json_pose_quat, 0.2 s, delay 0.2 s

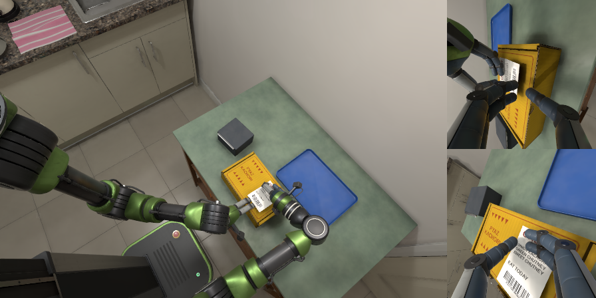R 599 -39 966, 23 62 -75, 47 -75 -47, 11, tips 0 -15 145, 12 14 146, -12 13 146. L 479 -49 970, 78 0 -63, -63 0 -78, 12, tips 0 15 145, 12 -14 146, -12 -14 147. Base. Camera 308 -145 1830, 24 35 -90, 84 -55 1
{"right": {"position": [0.599, -0.039, 0.966], "rotation": [0.298, -0.915, -0.196, -0.188], "gripper": 0.011, "thumb": [0.000, -0.015, 0.145], "index": [0.012, 0.014, 0.146], "middle": [-0.012, 0.013, 0.146]}, "left": {"position": [0.479, -0.049, 0.970], "rotation": [0.304, -0.639, 0.638, -0.304], "gripper": 0.012, "thumb": [0.000, 0.015, 0.145], "index": [0.012, -0.014, 0.146], "middle": [-0.012, -0.014, 0.147]}, "base": [0.000, 0.000, 0.000]}

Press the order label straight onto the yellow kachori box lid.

{"right": {"position": [0.587, -0.040, 0.958], "rotation": [0.298, -0.916, -0.195, -0.186], "gripper": 0.028, "middle": [-0.012, 0.046, 0.151]}, "left": {"position": [0.468, -0.037, 0.980], "rotation": [0.312, -0.635, 0.631, -0.318], "thumb": [0.000, 0.016, 0.146], "index": [0.012, -0.013, 0.146]}}
